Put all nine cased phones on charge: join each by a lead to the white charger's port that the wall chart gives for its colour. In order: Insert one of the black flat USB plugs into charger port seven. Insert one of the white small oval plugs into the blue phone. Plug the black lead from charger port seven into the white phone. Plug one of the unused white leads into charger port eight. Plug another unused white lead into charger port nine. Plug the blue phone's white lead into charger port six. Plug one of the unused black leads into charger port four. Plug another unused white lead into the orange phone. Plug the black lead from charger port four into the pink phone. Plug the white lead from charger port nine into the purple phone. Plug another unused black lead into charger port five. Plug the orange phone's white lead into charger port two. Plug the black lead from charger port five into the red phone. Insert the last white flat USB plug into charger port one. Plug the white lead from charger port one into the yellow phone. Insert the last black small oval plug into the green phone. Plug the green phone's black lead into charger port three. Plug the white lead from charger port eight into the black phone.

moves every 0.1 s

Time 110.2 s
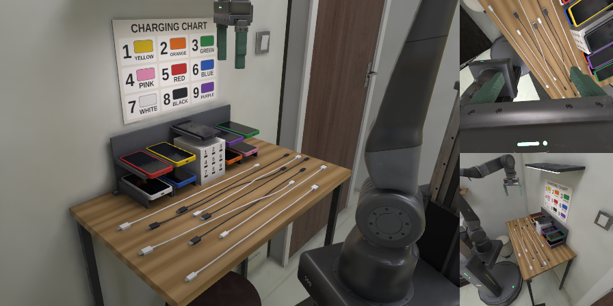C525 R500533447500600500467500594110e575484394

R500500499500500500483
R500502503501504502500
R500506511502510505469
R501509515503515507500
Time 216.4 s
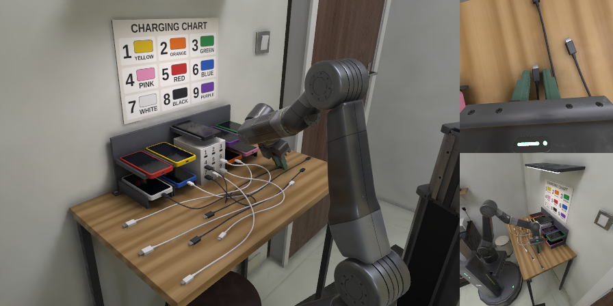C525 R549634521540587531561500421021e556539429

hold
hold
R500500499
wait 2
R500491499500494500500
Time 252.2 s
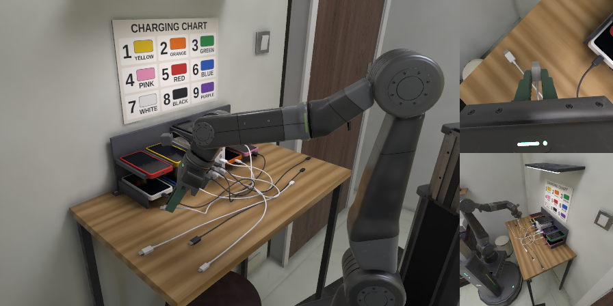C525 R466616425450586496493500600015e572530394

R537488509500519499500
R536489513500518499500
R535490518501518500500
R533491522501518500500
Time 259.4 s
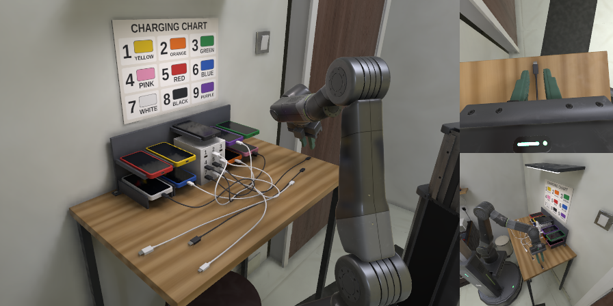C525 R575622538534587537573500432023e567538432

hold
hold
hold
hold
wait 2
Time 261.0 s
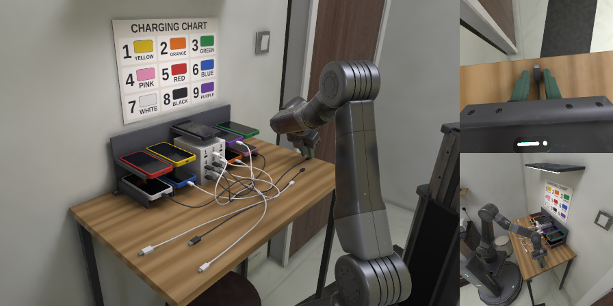C525 R576633540535587536573500431023e566541438

R500506499
hold
hold
R500500499500500500477
hold
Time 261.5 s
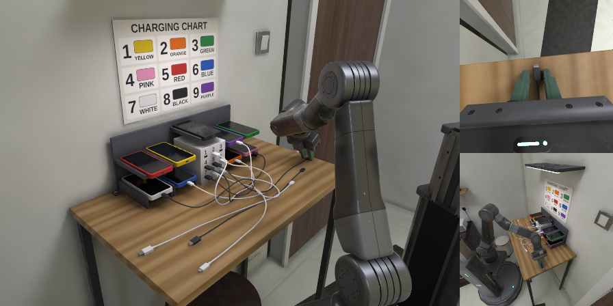C525 R576634540535587536573500431023e566541438

hold
hold
hold
hold
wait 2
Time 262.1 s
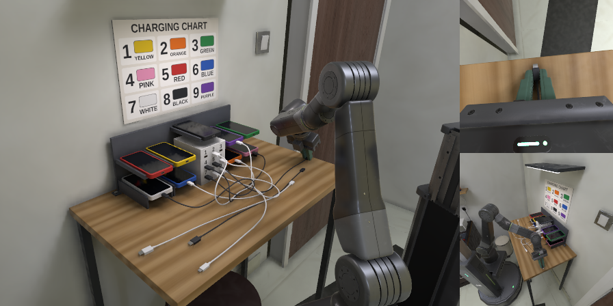C525 R576634540535587536573500431011e566541438

R498481489500497500500
R496463478500493500500
R490458469500488500500
R484467466500483500500
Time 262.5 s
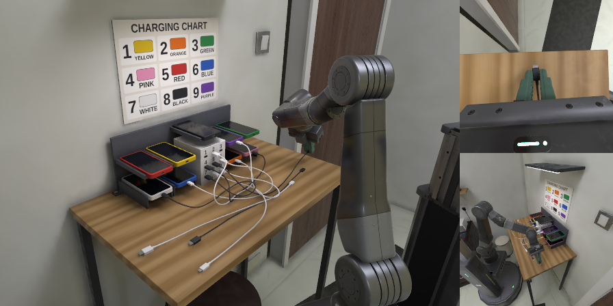C525 R574622532531586540579500439011e568536425

R480474463500481500500
R477478462500481500500
R475481462500481500500
R473483461499481500500
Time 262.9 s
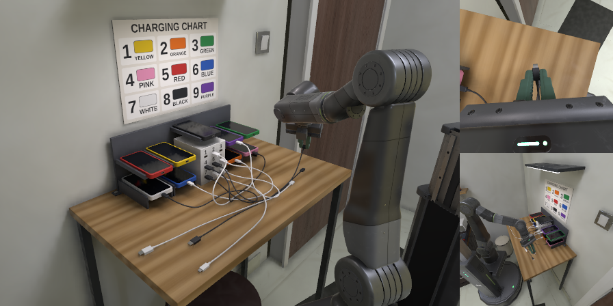C525 R566613518520586547592500461011e574531404

R471486461499481500500
R469488462499481500500
R468490462500481501500
R467491462500481501500
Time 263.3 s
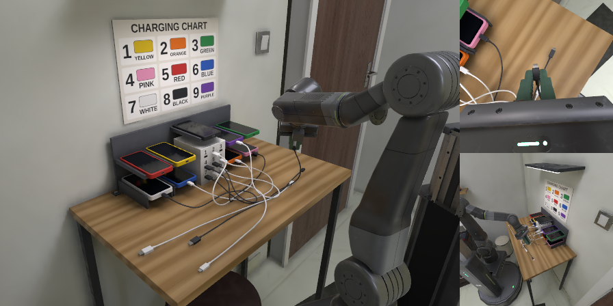C525 R553607502506586550599499489011e582530388

R467492463499481500500
R466494463499481500500
R465495464499481501500
R464495464499480501500
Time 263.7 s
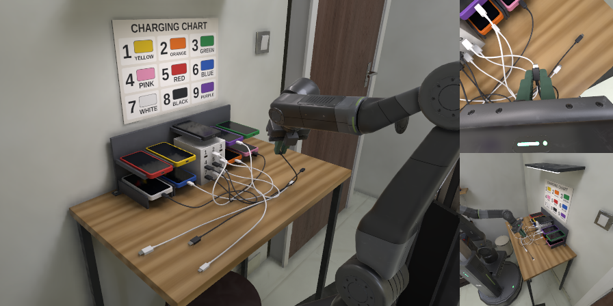C525 R537604484490586549598499521011e591532380

R464496464499480500500
R463497464500481500500
R462497465500481501500
R462497465499481501500
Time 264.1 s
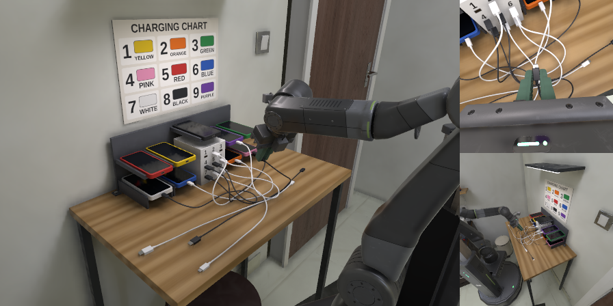C525 R521602468476586545588499548011e599533378

R461497466499480500500
R460498467499481500500
R458498468499485500500
R455497470499489500500
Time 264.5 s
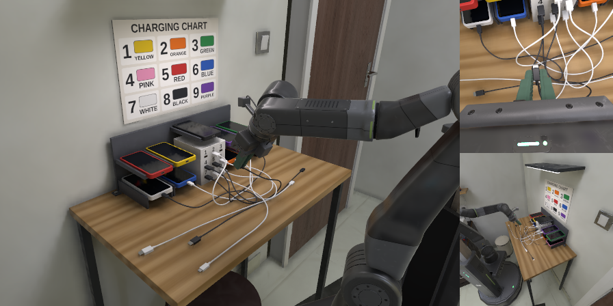C525 R505601454466587536572499570011e600533383

R451498474500493501500
R448499479
R446500489
R444502498
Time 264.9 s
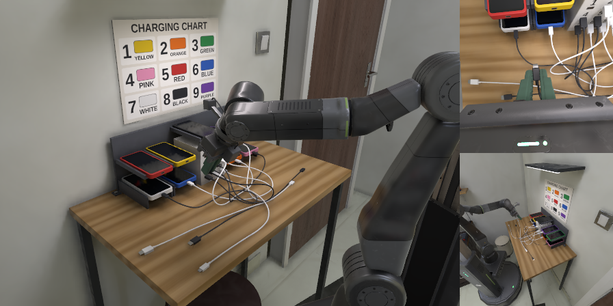C525 R483601445463586534567499574011e587530390

R445508506
R450513512
R461516517
R474516519
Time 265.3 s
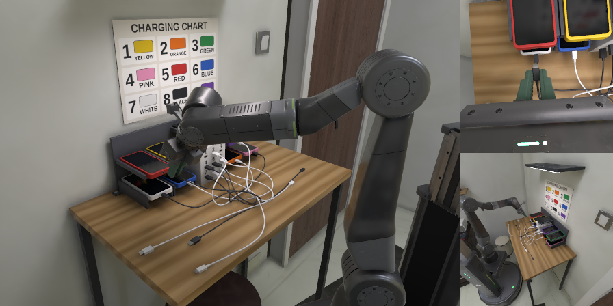C525 R462606449464587534567499574011e566531395

R487510513
hold
R501499500500500500500
hold
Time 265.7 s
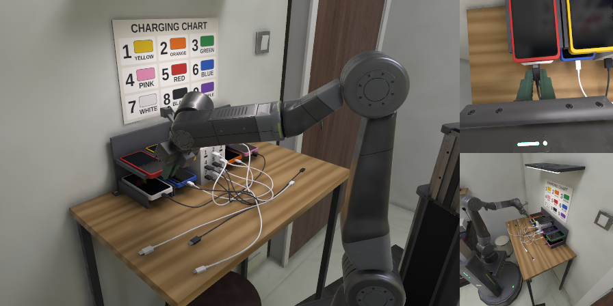C525 R459608452463587534567500574011e561532397

hold
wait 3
R502499499
hold
hold
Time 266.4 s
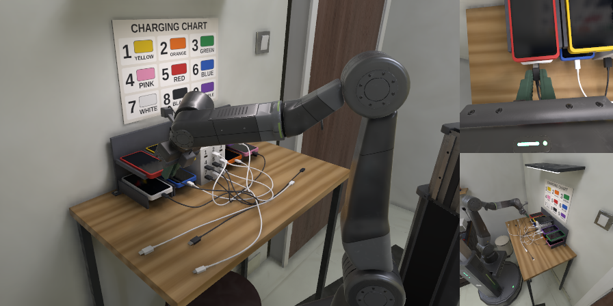C525 R459608452463587534567500574011e561532397

hold
R499500502
R498500503
R497500504
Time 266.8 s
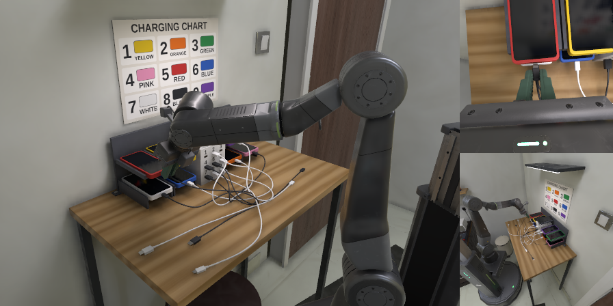C525 R458608453463587534567500574011e560532397

R496499505
R492500507
R490500509
R491500508
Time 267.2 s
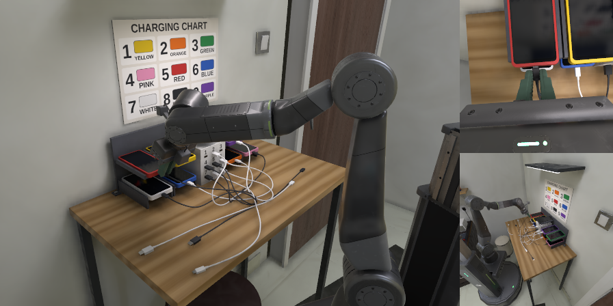C525 R455608456464587533567500574011e557533398

R491500508
R493500507
R494500506
R498500503
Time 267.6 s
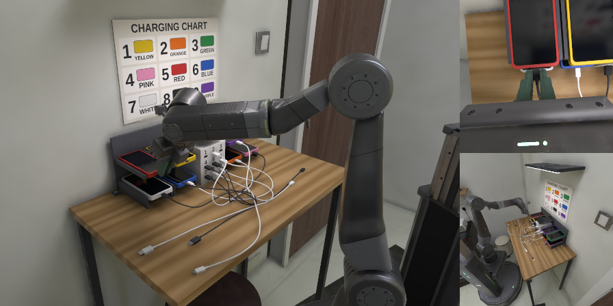C525 R455608456465588532567500574011e555533399

R501500499
R502500498
hold
hold
R501499499500500500510
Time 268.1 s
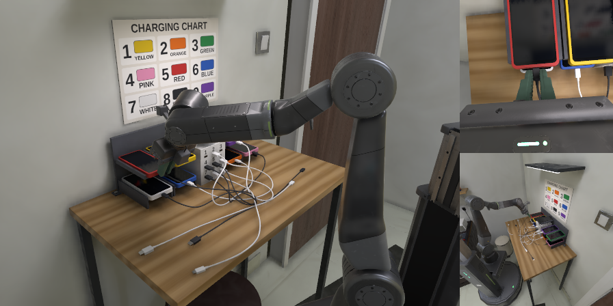C525 R455608456463587534567500574011e557533398

R501499499500500500508
hold
hold
R502497498
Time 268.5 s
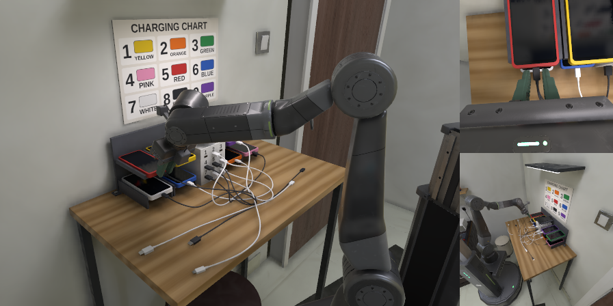C525 R456608456463587534567500574019e557533398

R505487492500496500500
R508478485500491500500
R507477481500487500500
R503484480500484500500
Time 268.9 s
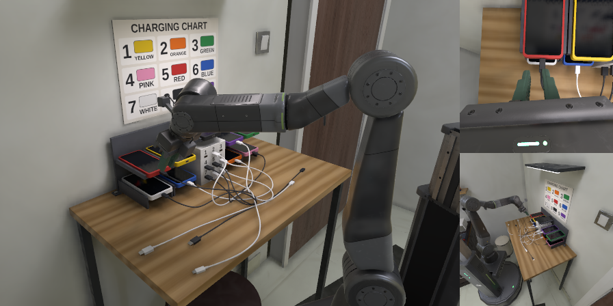C525 R458601451459587529558500581019e564531396

R499490479500483500500
R497494478500482500500
R495497477500482500500
R494500477499483500503
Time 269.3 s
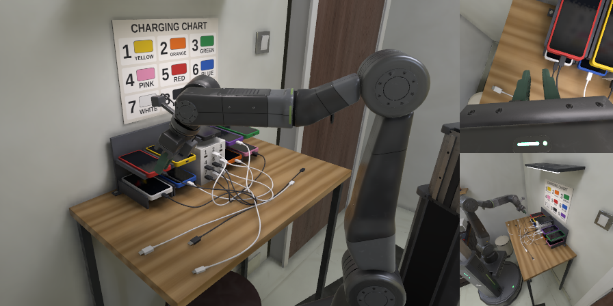C525 R456598440453587516531499595019e568531395

R495503477499483500500
R496505478500482500504
R497508478500482500500
R498509478500482500500
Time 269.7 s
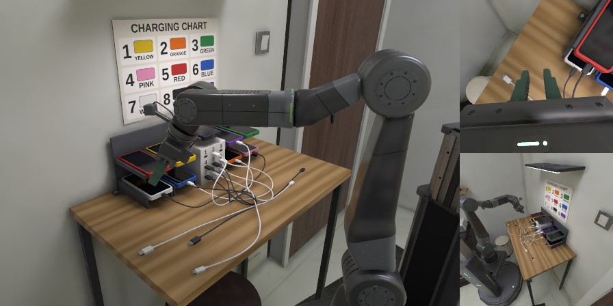C525 R454601430450587503505500600023e568531394

R499511479500483500500
R500512480499483500500
R500513480499482500503
R501514481500482500500
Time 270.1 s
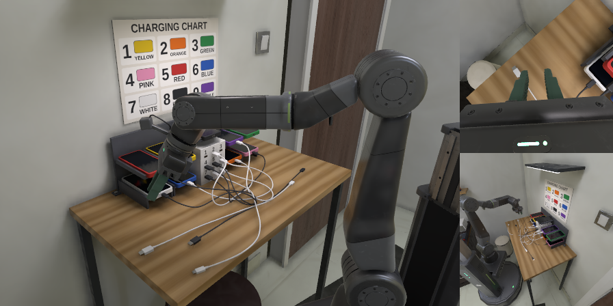C525 R454607422451587489478500598026e566531395

R501514481500482500500
R501514482500482500500
R501515483500483500500
R501516484500483500500
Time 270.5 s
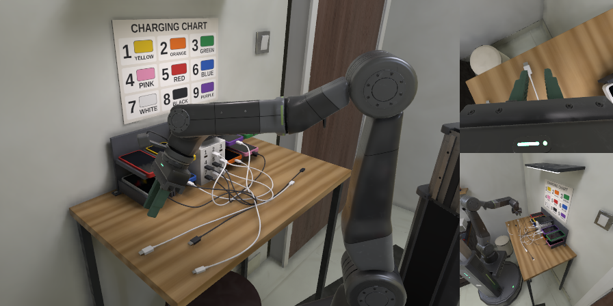C525 R454613415455587479456499590026e563531395

R500517484499482500500
R499518486499483500500
R497520488500487500500
R497519489500492500500
